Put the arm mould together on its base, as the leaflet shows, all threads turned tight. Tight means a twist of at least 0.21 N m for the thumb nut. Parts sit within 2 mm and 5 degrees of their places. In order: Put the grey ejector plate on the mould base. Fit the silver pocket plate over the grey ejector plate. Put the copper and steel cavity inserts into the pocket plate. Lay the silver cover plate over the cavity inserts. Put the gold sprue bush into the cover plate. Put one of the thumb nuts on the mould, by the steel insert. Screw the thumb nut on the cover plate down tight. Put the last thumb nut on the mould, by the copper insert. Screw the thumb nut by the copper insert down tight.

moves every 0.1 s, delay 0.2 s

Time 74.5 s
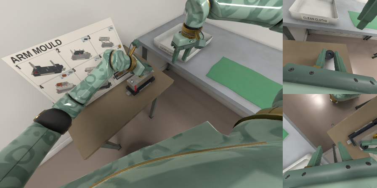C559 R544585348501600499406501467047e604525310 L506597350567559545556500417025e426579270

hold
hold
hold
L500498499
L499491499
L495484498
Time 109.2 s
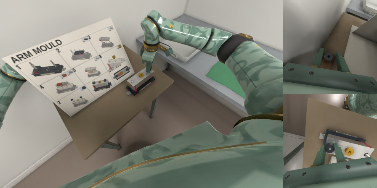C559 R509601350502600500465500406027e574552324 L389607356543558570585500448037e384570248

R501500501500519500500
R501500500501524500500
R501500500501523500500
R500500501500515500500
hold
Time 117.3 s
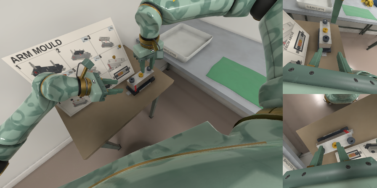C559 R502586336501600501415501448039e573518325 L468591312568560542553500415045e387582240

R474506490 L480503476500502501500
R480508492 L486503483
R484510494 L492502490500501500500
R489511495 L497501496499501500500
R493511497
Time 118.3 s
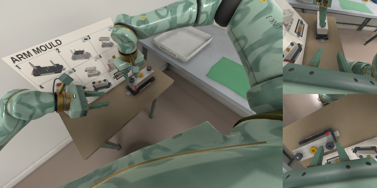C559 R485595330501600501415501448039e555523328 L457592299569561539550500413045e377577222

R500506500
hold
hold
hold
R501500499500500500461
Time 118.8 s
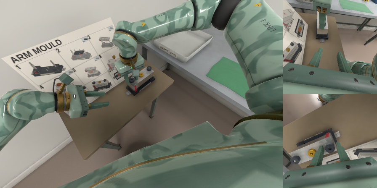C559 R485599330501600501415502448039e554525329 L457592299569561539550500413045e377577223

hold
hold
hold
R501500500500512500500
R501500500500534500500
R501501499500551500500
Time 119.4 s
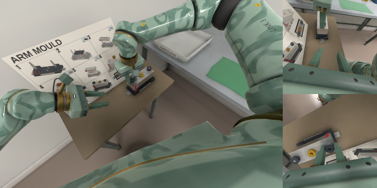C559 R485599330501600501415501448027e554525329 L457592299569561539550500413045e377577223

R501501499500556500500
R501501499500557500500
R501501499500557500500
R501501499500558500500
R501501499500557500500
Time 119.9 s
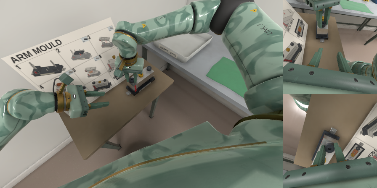C559 R485599330501600502404501527027e555529329 L457592299569561539550500413045e377577223

R500501499500557500500
R500501499500557500500
R500501499500558500500e502517500
R500501499500557500500
R500501499500557500500
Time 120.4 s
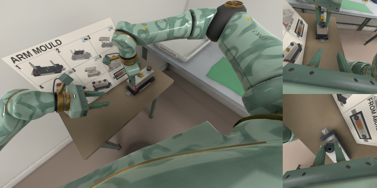C559 R485599330502600501474500597027e555535329 L457592299569561539550500413045e376577223

R500501499500558500500
R500501499500557500500
R499501500500556500500
R499501500500557500500
R499501500500558500500
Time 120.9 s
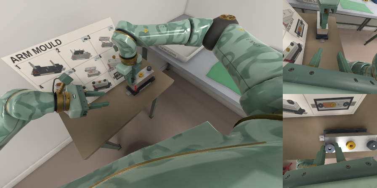C559 R486599329502600500569498573027e556542329 L457592299569561539550500413045e376577223

R499501500500557500500e500519496
R500501500500557500500
R500501500500557500500
R500501500500557500500e499510498
R500501500500558500500e499504499
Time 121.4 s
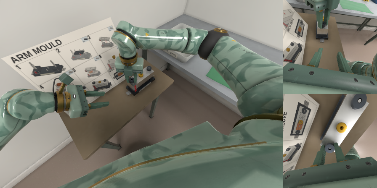C559 R485600329502600499598498478027e556551327 L457592299569561539550500413045e377577223

R500501500500557500500e500501500
R500501500500557500500
R500501500500557500500e499508498
R501501500500557500500
R501501500500558500500
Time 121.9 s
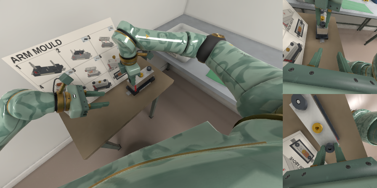C559 R485600329501600500532499405027e556554327 L457592299569561539550500413045e377577223

R501501500500545500500
R501501500500523500500
hold
hold
R501500500500477500510
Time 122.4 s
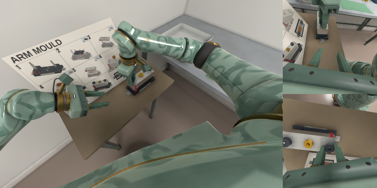C559 R485600329501600500453501412027e555559325 L457592299569561539550500413045e377577223

R500499500500454500509
R501499500500443500500
R501499500500441500500
R500499499500441500500
R500499499500443500500
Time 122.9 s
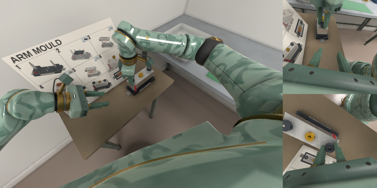C559 R485600329501600500501500400036e556555326 L457592299569561539550500413045e377577223

R500499499500443500500
R500499500500443500500
R500499500501442500500
R501499499500443500500
R501499499500443500500
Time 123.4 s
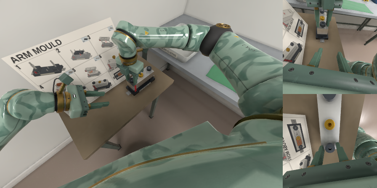C559 R485600329502600499587498450036e556546328 L457592299569561539550500413045e377577223

R501500500500443500500
R500500500500443500500e500490501
R500499499500443500500
R500499499500443501500
R501499499500443500500
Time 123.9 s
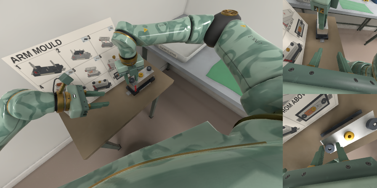C559 R485600330502600500587498549036e556538329 L457592299569561539550500413045e377577223

R501500500500443500500
R500499500500443500500
R500499500499443500500
R501499500500443500500
R501500500500442500500
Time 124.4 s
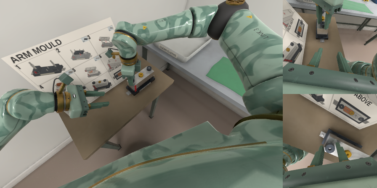C559 R485599330502600501503499600036e555532329 L457592299569561539550500413045e377577222

R500500499500443500500
R499499500500443500500
R500499500500443500500
R500499500500444500500
R500499500500443500500
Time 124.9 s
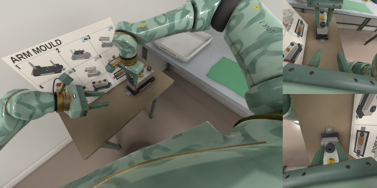C559 R485599330501600501416500554036e554526329 L457592299569561539550500413045e377577222

R500500499500443500500
R500500499500447500500
R500499500500465500500
hold
hold
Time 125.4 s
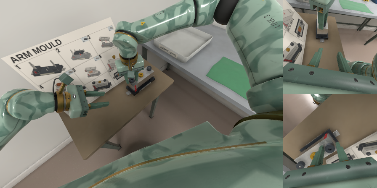C559 R485599330501600501409501458036e553521328 L457592299569561539550500413045e377577223

R500500499500500500500
R500500499500504500484
R501500499500523500500
R501499500500544500500
R501499500500555500500
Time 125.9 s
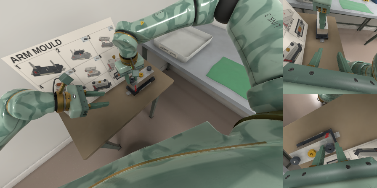C559 R485599330501600501412501452027e553521328 L457592299569561539550500413045e377577223

R501499499500557500500
R501499499500557500492
R501499499500558500500
R501499499500558500500
R501499499500558500500e502514501
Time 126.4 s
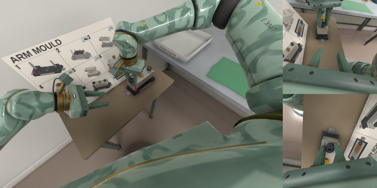C559 R485599330501600501411500546027e554525328 L457592299569561539550500413045e377577222

R500499499500557500500
R500499499500556500500
R500499499500557500500
R500499499500558500500
R500499499500558500500
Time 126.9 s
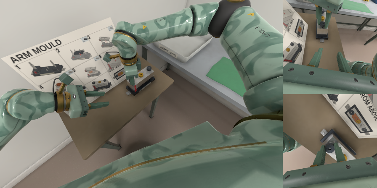C559 R485599330502600501493499600027e555531329 L457592299569561539550500413045e376577222

R500499499500557500500
R500499499500557500500
R500499499500557500500
R500499500500557500500
R500499500500557500500
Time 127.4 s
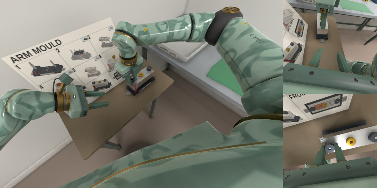C559 R486600329502600500582498557027e556537329 L457592299569561539550500413045e377577222

R500499500500557500500
R499499500500557500500
R500499500500557500500
R500499500500557500500
R500499500500557500500e499518496
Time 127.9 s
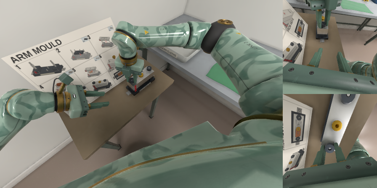C559 R485600329502600500591498459027e556544328 L457592299569561539550500413045e376577222

R500499500500557500500
R500499500500557500500
R500499501500557500500
R500499501500558500500
R500499501500553500500
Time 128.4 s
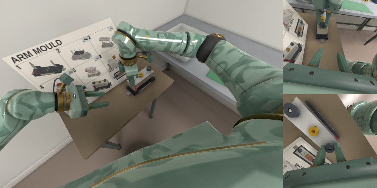C559 R485600329502600500512500401027e556553327 L457593299569561539550500413045e377577223

R501499500500534500500
hold
hold
hold
R500499500500477500510
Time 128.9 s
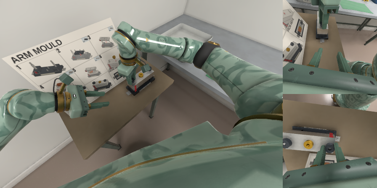C559 R485600329502600500452501412027e555559325 L457593299569561539550500413045e377577223

R500499500500454500509
R500499500500443500500
R500500499500442500500
R500500499500443500500
R501499499500442500500
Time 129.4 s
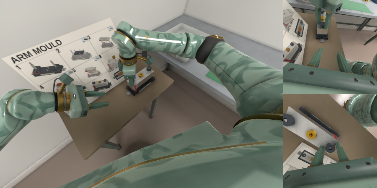C559 R485600330502600500512500401036e555554326 L457593299569561539550500413045e377577222

R501499499500443500500
R501499499500444500500
R500500499500443500500
R500499499499442500500
R500499499499443500500e500488502
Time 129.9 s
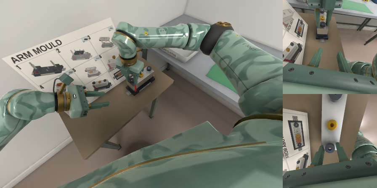C559 R485600330502600500591498459036e556546328 L457593299569561539550500413045e377577222

R501499499500443500500
R501500499500444500500
R501499500500443501500
R500499500500443501500
R500499500500443500500
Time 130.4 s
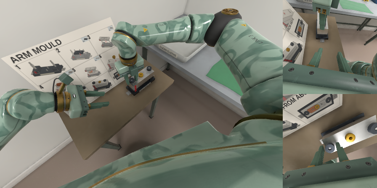C559 R485600329502600500582498557036e556538329 L457592299569561539550500413045e377577222

R500499499500443500500
R501499500500443500500
R501499500500443500500
R500500500500443500500
R500500500500443500500
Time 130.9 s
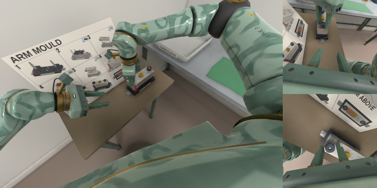C559 R486599330502600501494499600036e555531329 L457592299569561539550500413045e377577223

R500499500500443500500
R500499499500443500500
R500499500500443500500
R500500500500443500500
R500499500500442500500
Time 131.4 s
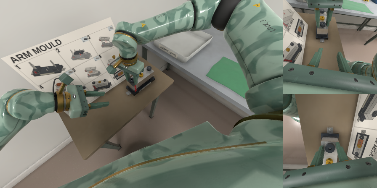C559 R485599330501600502411500546036e554526329 L457592299569561539550500413045e377577223

R500499499500443500500
R500499499500446500500
R500500500500466500500
hold
R500499500500498500500
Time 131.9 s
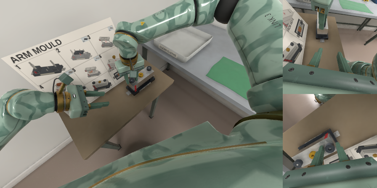C559 R485599330501600501412501452036e553521328 L457592299569561539550500413045e377577223

hold
hold
R500500500500523500484
R501500500500546500500
R501500499500557500500
R501500499500558500500
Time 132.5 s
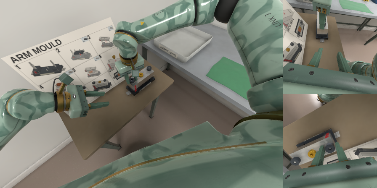C559 R485599330501600501410501457027e553521328 L457592299569561539550500413045e377577223

R501500499500558500492
R501500499500557500500e503513501
R501500499500557500500
R501500499500558500500
R500500499500557500500
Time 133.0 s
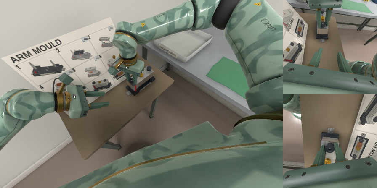C559 R485599330501600502416500554027e554526329 L457592299569561539550500413045e377577222

R500500499500558500500
R500500499500557500500
R500500499500558500500
R500500499500558500500
R500500499500557500500
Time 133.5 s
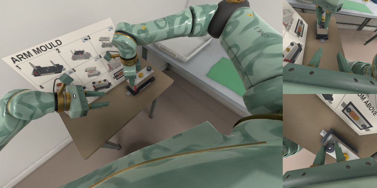C559 R485600330502600501504499600027e555532329 L457593299569561539550500413045e377577222

R500500499500557500500
R500500499500557500500
R500500500500557500500
R500500500500558500500
R500500500500558500500
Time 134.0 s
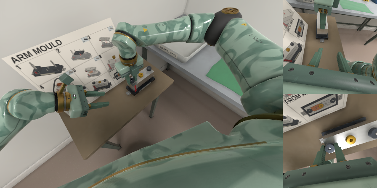C559 R485600330502600500587498548027e556538329 L457593299569561539550500413045e377577222

R500499500500557500500
R500499500500557500500
R500499500500557500500e500518497
R500499500500557500500
R500499500500557500500
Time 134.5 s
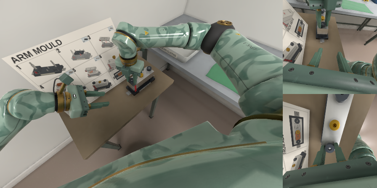C559 R485600329502600500587498450027e556545328 L457593299569561539550500413045e377577222

R500499500500558500500
R500499501500557500500
R500499501500557500500
R501499501500553500500
R501499500500534500500
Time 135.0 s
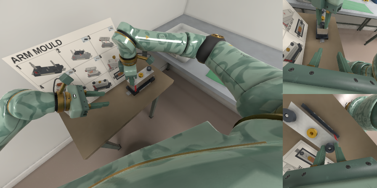C559 R485601329502600500501500400027e556554326 L457593300569561539550500413045e377577223

R501499500500513500500
hold
hold
R500499500500477500510
R500500500500455500509
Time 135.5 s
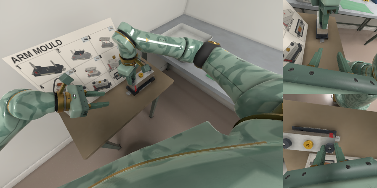C559 R485601329502600500452501412027e555558325 L457593300569561539550500413045e377577223

R501500499500444500500
R500499499500443500500
R500499499500443500500
R500500499500444500500
R501500499500444500500
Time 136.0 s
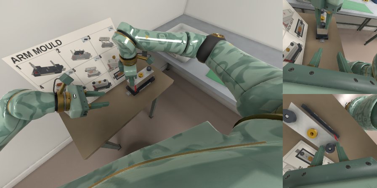C559 R485601330502600500521500402036e556552327 L457593300569561539550500413045e377577222

R501499499500445500500
R500499499500444500500
R500499499500444500500
R500499499500443500500
R501499500500444500500
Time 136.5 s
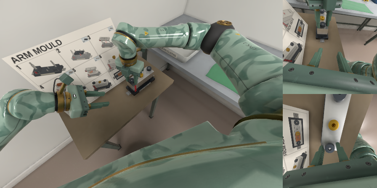C559 R485600330502600500594498465036e556544328 L457593300569561539550500413045e377577223

R501499500499444500500e500491501
R501500499499444500500
R500500500500444500500
R500499500500444501500
R500499500500444500500
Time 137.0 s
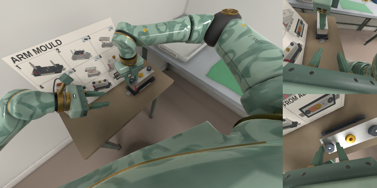C559 R486600330502600500580498561036e556538329 L457592299569561539550500413045e377577222

R501499499500444500500
R500499499500444500500
R500499500500444500500
R500500500500444500500
R500500500500444500500
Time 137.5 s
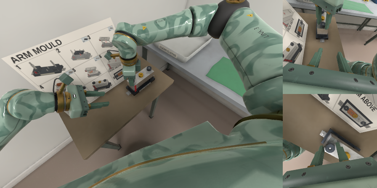C559 R486600330502600501492499600036e555531329 L457592299569561539550500413045e377577222

R500499500499443500500
R501499499499444500500
R500499500500444500500
R500499500500448500500
R500499500500466500500
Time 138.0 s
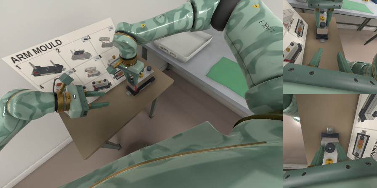C559 R485600330502600501411501546036e554525329 L457592299569561539550500413045e377577222

R500500500500487500500
hold
R500499499500500500500
R501499499500504500484
R501499499500522500500
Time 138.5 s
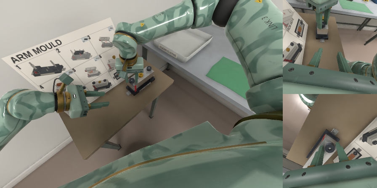C559 R485600330501600501400501497036e553523328 L457592299569561539550500413045e377577222

R501500500500543500500
R501500500500554500500
R501500499500556500494
R501500499500556500500
R501500499500556500500
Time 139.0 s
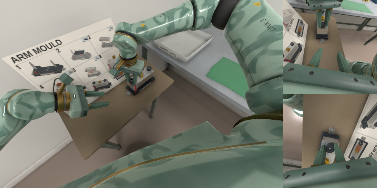C559 R485600330501600501411501546025e554525329 L457592299569561539550500413045e377577223

R501500499500556500500
R501500499500556500500
R501500499500556500500
R501500499500556500500
R501500499500555500500
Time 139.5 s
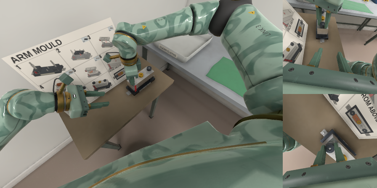C559 R485600330502600501492499600025e555530329 L457592299569561539550500413045e377577222

R500500499500556500500e502516500
R500500499500557500500
R500500499500556500500
R500500499500555500500
R500500499500556500500
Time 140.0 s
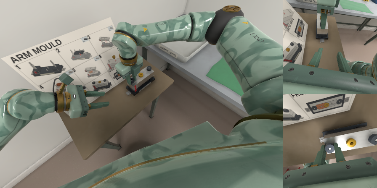C559 R485600330502600500580498560025e556537329 L457592299569561539550500413045e377577222

R500500499500556500500
R500500499500556500500
R500500499500555500500
R500500500500556500500
R500500500500556500500
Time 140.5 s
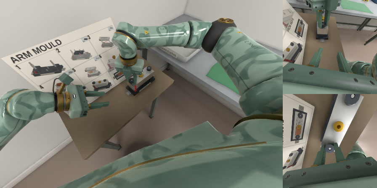C559 R485600329502600500594498465025e556544328 L457592299569561539550500413045e377577222

R500500500500556500500
R500500500500556500500
R500500500500556500500
R500500500500556500500
R500500500500552500500
